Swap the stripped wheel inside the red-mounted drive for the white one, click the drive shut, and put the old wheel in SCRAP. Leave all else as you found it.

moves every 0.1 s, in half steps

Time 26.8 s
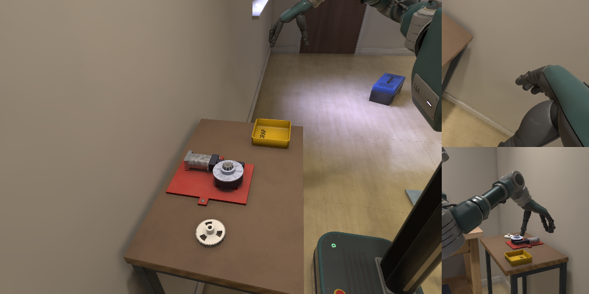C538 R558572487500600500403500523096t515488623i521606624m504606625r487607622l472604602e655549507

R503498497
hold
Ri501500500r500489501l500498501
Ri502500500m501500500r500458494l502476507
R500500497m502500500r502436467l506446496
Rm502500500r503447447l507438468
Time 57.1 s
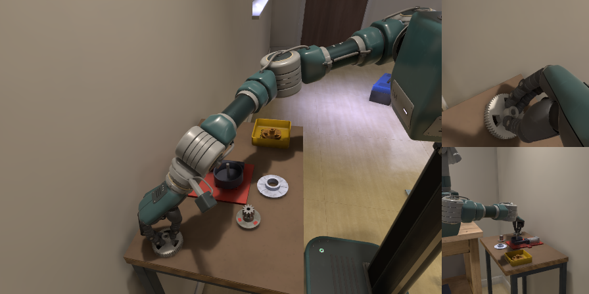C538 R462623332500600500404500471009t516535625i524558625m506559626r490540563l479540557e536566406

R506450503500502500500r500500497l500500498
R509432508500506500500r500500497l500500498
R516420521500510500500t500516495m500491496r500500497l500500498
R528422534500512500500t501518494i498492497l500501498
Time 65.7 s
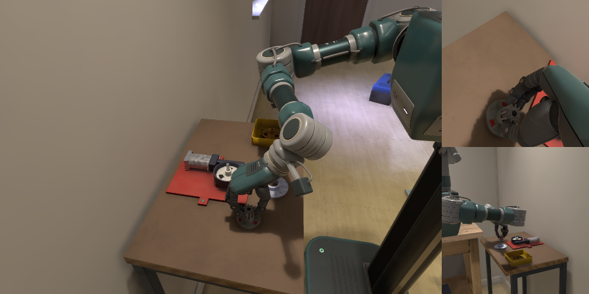C538 R508621345500600500401500510023t515525625i524563625m506565625r490540566l479540559e536570425

R503502500t501514497i499496499m500494498r500501498l500500498
R504502498t502518495i499494497m500492497r500500497
Rl501500497
Rt501516496i499493498m500492497r500500497
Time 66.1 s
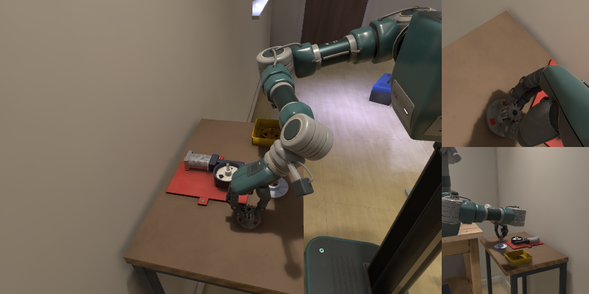C538 R508621345500600501401500510019t515529624i524562625m506564625r490540564l479540557e536570425

Rt501515496r500500497l501501498
Rr500500497l500500498
R503494500
R503484500r500500497l500500498
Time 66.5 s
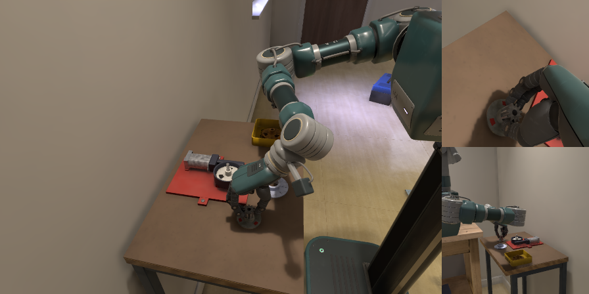C538 R508621345500600501401500510020t515529624i524562625m507564625r490540561l479540555e536570425

R501464501
R500440503500498500500
R496424513499496501500t501516496m499491497r500501498l500501498e494450522
R491418530500494500500t501518495i498491497m499490496e495430538
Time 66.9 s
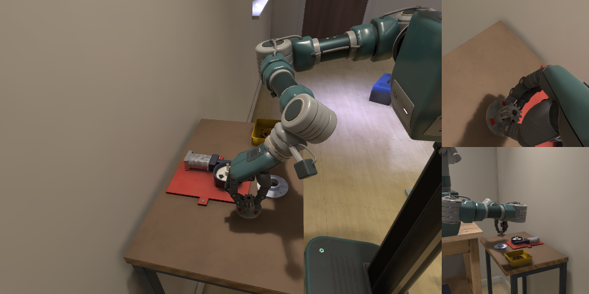C538 R508610346500600500400500509020t515529624i524563625m507564625r490540558l479540553e535563427

R484432553500494500500t501520494i498490497m499489496
R478456572500494500500t502521493i498489496r499501499l500501499
R471478585500492500500
R470492589500492500500r499501499
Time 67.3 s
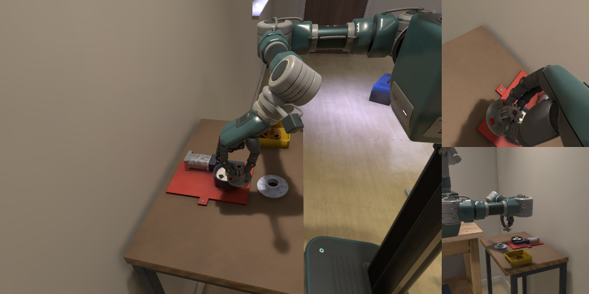C538 R503600361499600500400499504019t515529624i524562625m506563625r490541557l478542551e536554443

R475502580500494500500
R480506566500494500500
R486510544500494500500t501521493m500489495r500502499
R491510524500496500500
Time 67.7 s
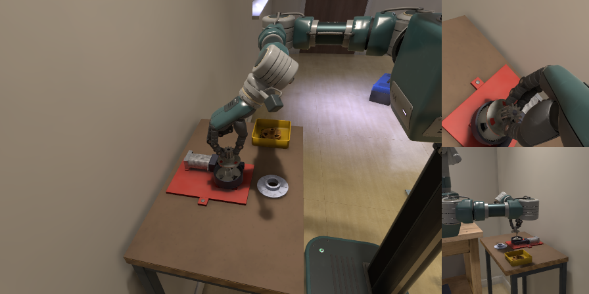C538 R498601376500600500400500499019t515529624i524562625m506563625r490542556l478542551e542555457

R496508510
hold
hold
hold
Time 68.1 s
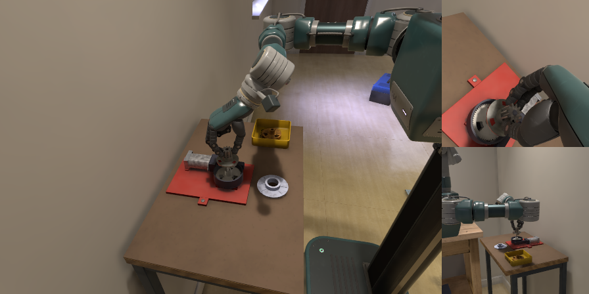C538 R498602377500600500400500498019t515529624i524562625m506563625r490543556l478542551e543556459

R503500497500498500500
hold
R501504499
R500508497500502500500
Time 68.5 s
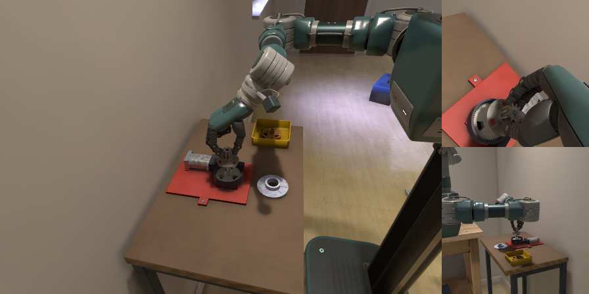C538 R498603377500600499400500497019t515529624i524562625m506563625r490543556l478542551e543556459

R501512496
R501514496
R501518499
R501524499
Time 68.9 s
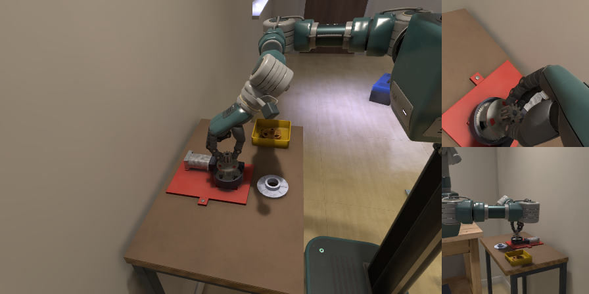C538 R497607377500600499400500498019t515529624i524562625m506563625r490543556l478542551e543558459

R503526497
R503526497
R501524499
R501522499
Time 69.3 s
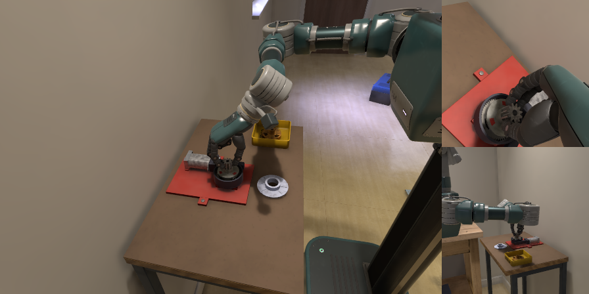C538 R497612377500600499400500498019t515529624i524562625m506563625r490543556l478542551e543561459

R501516499
R501512499t501516496i498493498m500491497
Rt500505499i499497499m500497499
R501502499t500499500i500501500m500501500
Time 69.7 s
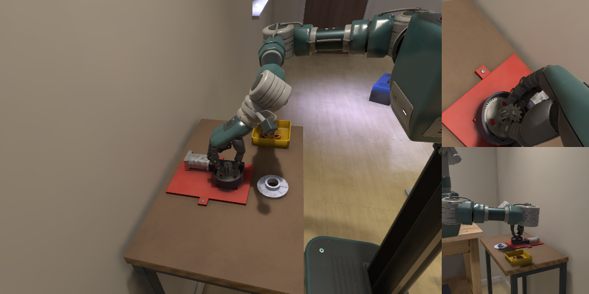C538 R497615377500600499400500498021t515527625i524563625m506564625r490543556l478542551e543562459

Rt500499500i500501500m500501500
Rt500499500i500502500m500502500
R503500497t500498500i500502500m500502500
Rt500495500i500507500m500506500r500499501l500499501
Rt500492500i500509500m500509500r500499502l500500503
Rt500494500m500507500r500498506l500499504
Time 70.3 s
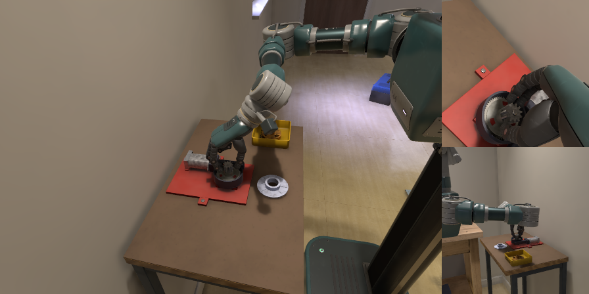C538 R498615377500600499400500498033t515522625i524570625m506570626r490542557l478541552e543562459

Rt500497500r500499504l501497504
Rr500498507l501498505
Rr500499505
hold
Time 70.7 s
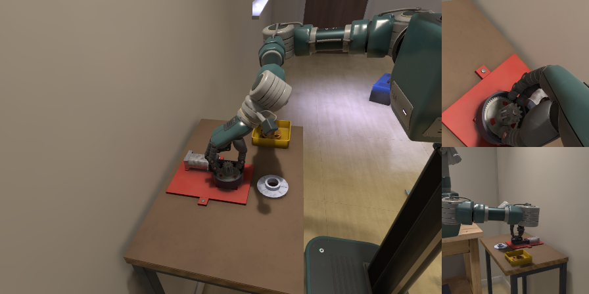C538 R498615377500600499400500498040t515519625i524574625m506574626r490540564l478539558e543562459

Rr500500502l500500502
hold
R500496497
R501490496
R503480497
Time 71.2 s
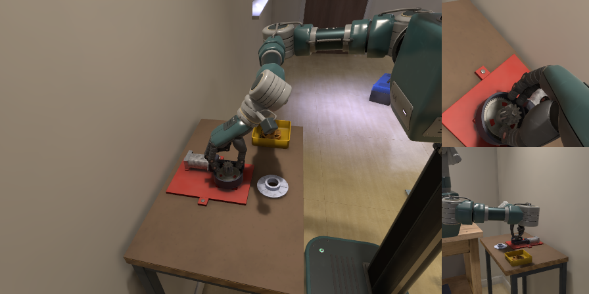C538 R497614377500600499400500498040t515519625i524574625m506574626r490540566l478539560e543562458

R501468499
R511464497t500495500i500505500m500505500
R532468492501502501500t500494500i500507500m500507500e499488499
R559476486503504500500e497498494
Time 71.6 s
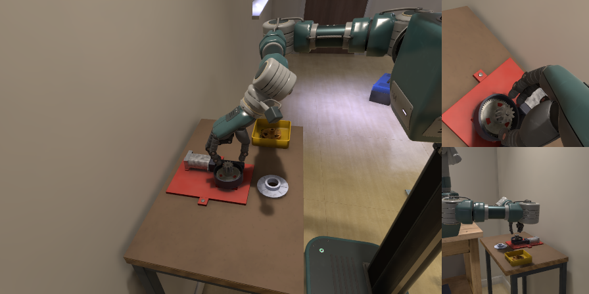C538 R500607376499600500400499499047t515516625i524578625m506578626r490540566l478539560e543559458

R584486479501504499500
R598504476500504500500
R600526477500504500500
R580544481501504499500
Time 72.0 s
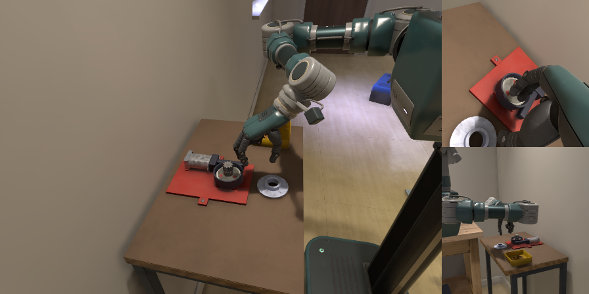C538 R520608372499600499400499502052t515513625i524580625m506581626r490540566l478539560e541561455

R549556488501504499500
R524554492501504499500
R511540497
R506522497500502500500
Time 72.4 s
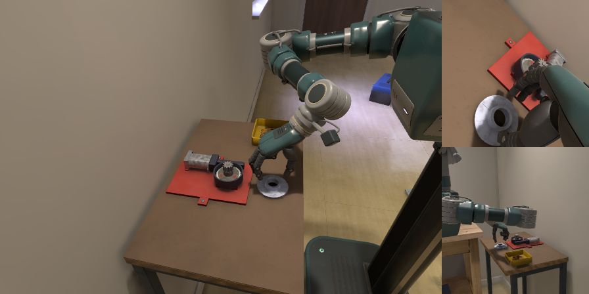C538 R527618370500600500400500504052t515513625i524580625m506581626r490540566l478539560e541567451

hold
hold
hold
R500508497
R500516497
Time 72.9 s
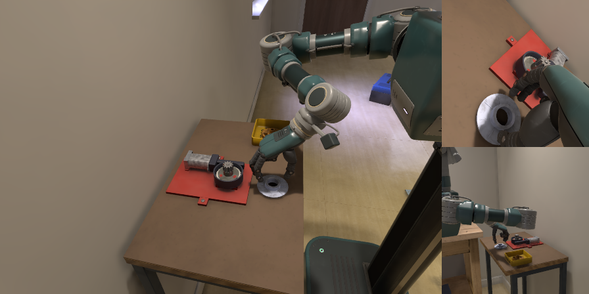C538 R527620370500600500400500505052t515513625i524580625m506581626r490540566l478539560e541568451

R501522499
R501522499t500505500i500497500m500497500
R501518499t500507500i500495500m500495500
R501512499m500495500
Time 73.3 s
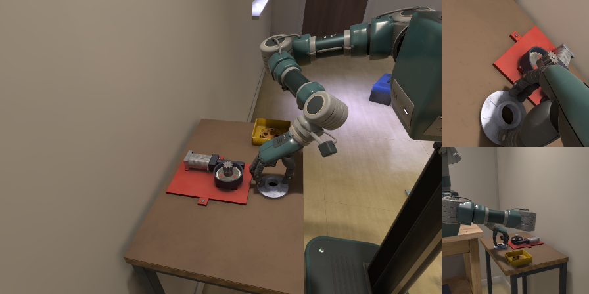C538 R527625370500600500400500505046t515517625i524578625m506578626r490540566l478539560e542570451

R500506497t500505500i500495500m500494500
R501504496t500504500i500495500m500494500
R503502497t500505500i500495500m500494500
Rt500505500i500495500m500494500
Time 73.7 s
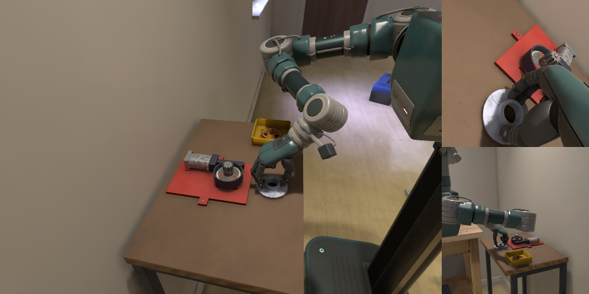C538 R526626370500600500400500505036t515522625i524572625m506572626r490540566l478539560e542571451

R501500499t500500499i500495500m500500499
Rt500507498i499497499m500497498
Rt501520495i499493498m500492497r500500498l501500498
Rt503531491i498488497m499486496r500500497
